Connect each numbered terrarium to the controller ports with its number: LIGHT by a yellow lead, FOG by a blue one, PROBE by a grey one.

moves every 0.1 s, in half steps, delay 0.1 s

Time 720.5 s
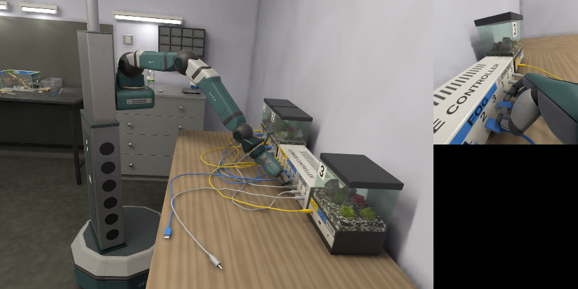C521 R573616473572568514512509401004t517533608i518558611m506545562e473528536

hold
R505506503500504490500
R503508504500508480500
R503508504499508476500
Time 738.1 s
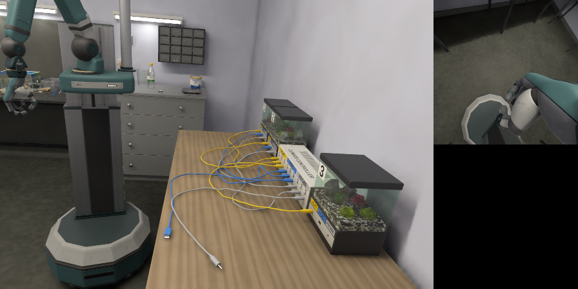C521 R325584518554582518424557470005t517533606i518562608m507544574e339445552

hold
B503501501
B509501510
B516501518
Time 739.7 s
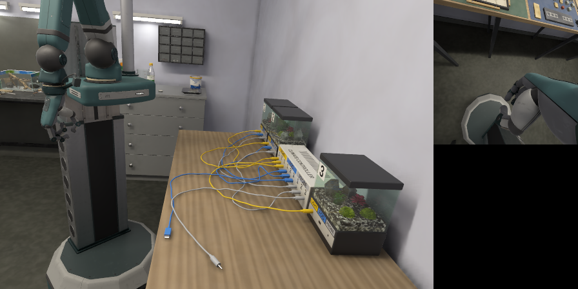C521 R396584461539582543448557437005t517533606i518562608m507544574e388445501

B570505581
B569505581
B568505579
B566505576
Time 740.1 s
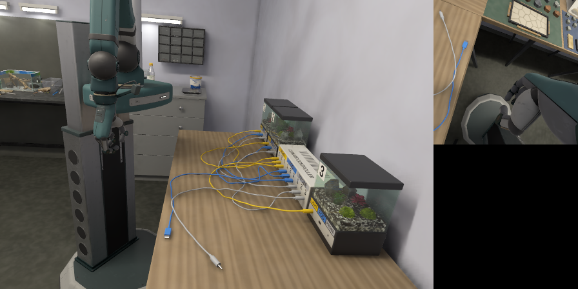C521 R439584448527582551465557426005t517533606i518562608m507544574e421445485

B562505573
B558504568
B554504561
B549503555
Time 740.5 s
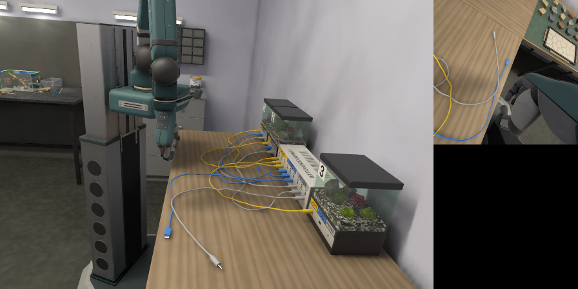C521 R479584446515582555482557420005t517533606i518562608m507544574e454445478

B544503549
B538502541
B531502532
B524501524
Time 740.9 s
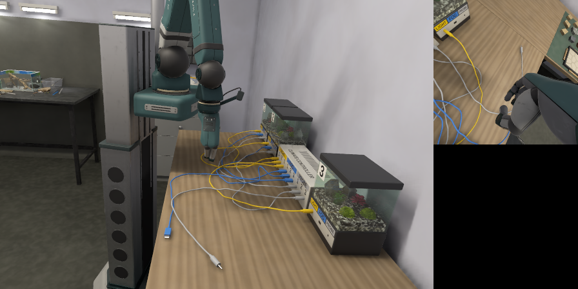C521 R506584450507582557495557418005t517533606i518562608m507544574e479445477

B517501516
R496500499500502500500 B509501508
hold
hold
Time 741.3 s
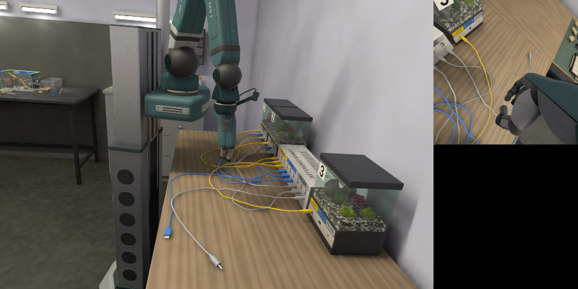C521 R514584451504582557497557418005t517533606i518562608m507544574e488445478

hold
R503500500
hold
hold
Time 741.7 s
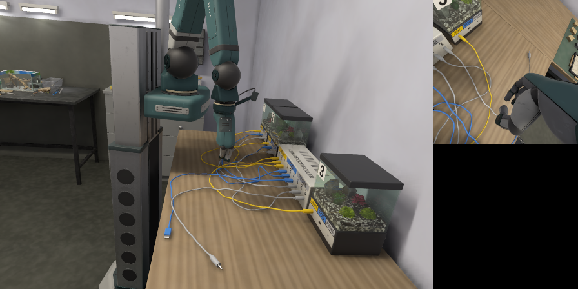C521 R514584451505582557497557418005t517533606i518562608m507544574e488445478

hold
hold
R500506484495506496500t500494500i499506500 B500500500
R497514463488514492500
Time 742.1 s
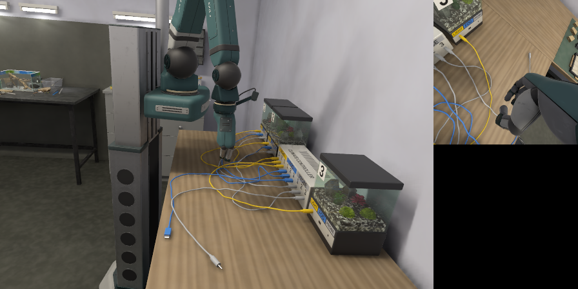C521 R514584451505582557497557418005t517533606i518562608m507544574e488445478

R492526435478522486500
R489538414469530481500
R485546400461536478500
R480552394458538475500
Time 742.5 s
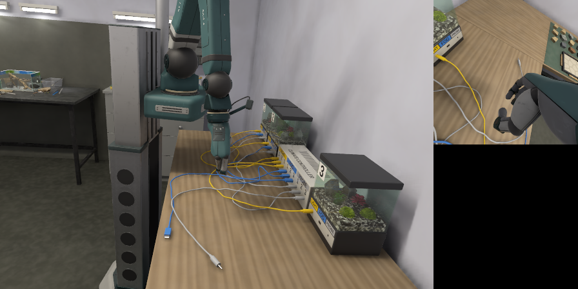C521 R514591436523589539487543410014t517527606i517568608m506544574e489448470

R476554393454536474500
R474554391451534474500
R474554391450532473500
R475558394452530473500
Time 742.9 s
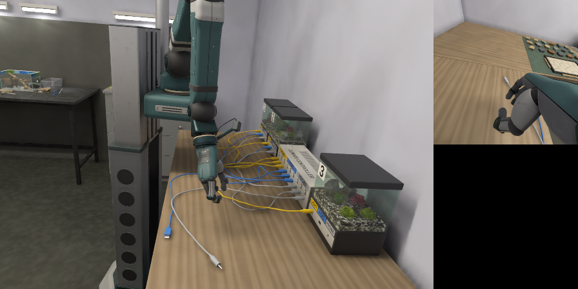C521 R511602412546589501469517406014t517527606i517568608m506544574e490462450

R479560398454526474500
R481560408457520476500
R485546432467514483500
R490530457479508490500
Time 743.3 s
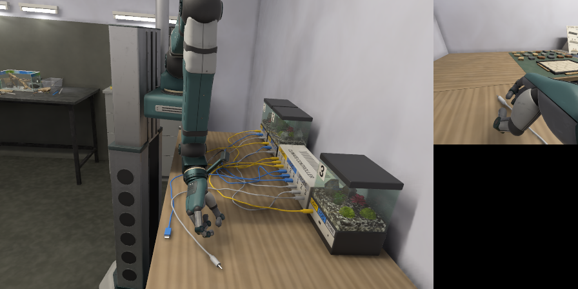C521 R509612392557576470456497410014t517527606i517568608m506544574e490487430

R493514478488504495500
R495506490
R497502497498502499500
hold
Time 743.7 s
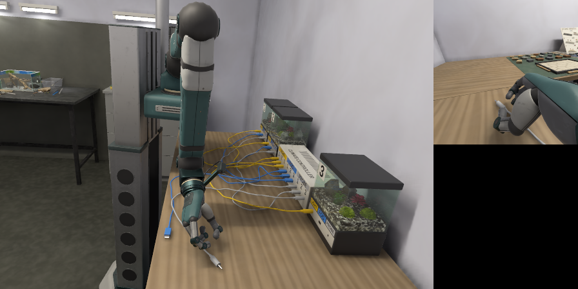C521 R507616385560570460452491412014t517527606i517568608m506544574e489497426

hold
hold
R505506485t500499500
R508514472
R508522470500500500500
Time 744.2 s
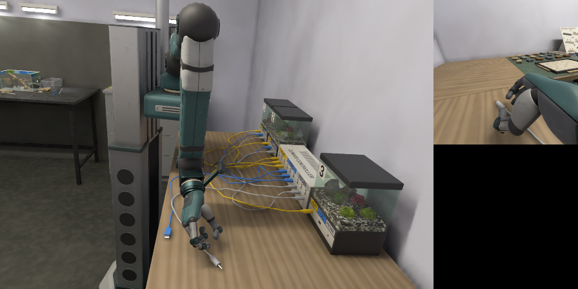C521 R507617384560569460452491413014t517527606i517568608m506544574e489497426

R505524478
R503522487
R501522496
R498518499
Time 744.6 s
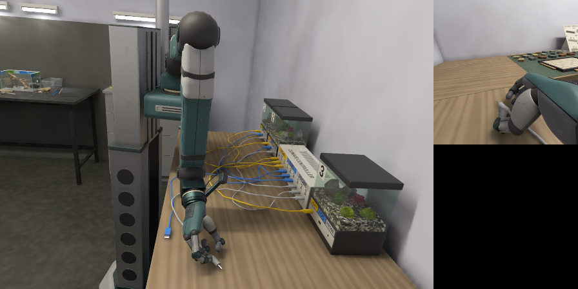C521 R509622379560569460452491413015t518526606i517568608m506544574e489502425

R497514500
R500508500
hold
R500502500
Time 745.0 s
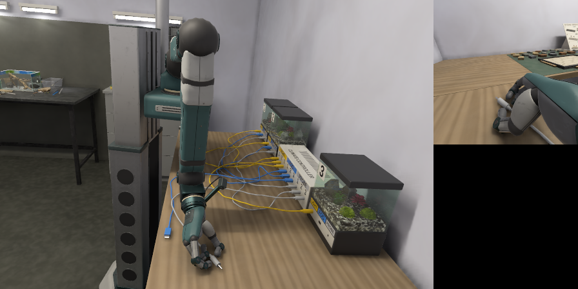C521 R509625379560569460452491413015t518526606i517568608m506544574e489505424

Rt499500500
hold
Rt498500501
Rt499505501i501495500
hold
Ri501495500
Ri500495500
Rt499502499i500495500
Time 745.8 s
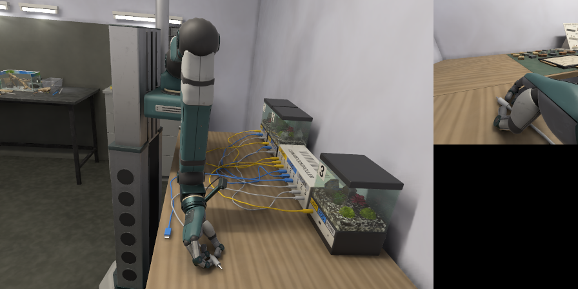C521 R509625379560569460452491413009t518529607i518564608m506544574e489505424

Rt499502499i500495500
Rt499503499i500495500
Rt499504500i500495500
Rt500503499i501496498
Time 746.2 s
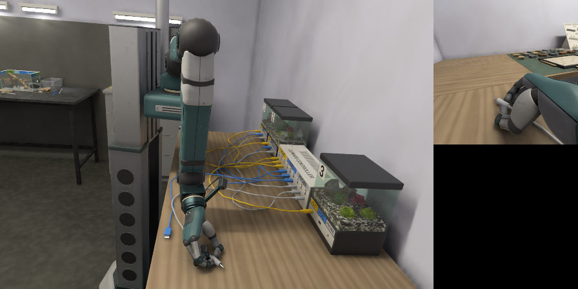C521 R509625379560569460452491413004t518532606i518558608m507544574e489505424

Rt501512494i503489492m500500497
Rt502520487i504482485
Rt502519489i503482488
Rt501515491i498486492m500500497
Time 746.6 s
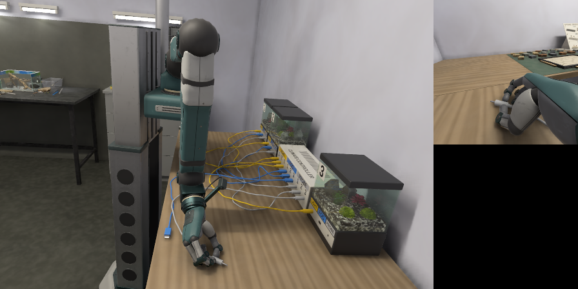C521 R509625379560569460452491413001t518534606i522556607m506544574e489505424

Rt501513493i500488494m500500497
Rt501516491i502485491m500500497
Rt502518490i502482488m500500497
Rt503520488i501481486m500500497
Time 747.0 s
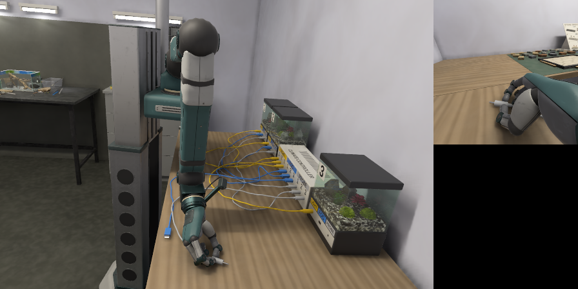C521 R509625379560569460452491413000t518535606i522556608m506544570e489505424

Rt503522486i503478484m500500497
Rt503524484i505476481m500500497
Rm500500497
Rt503522485i505478483m500500497
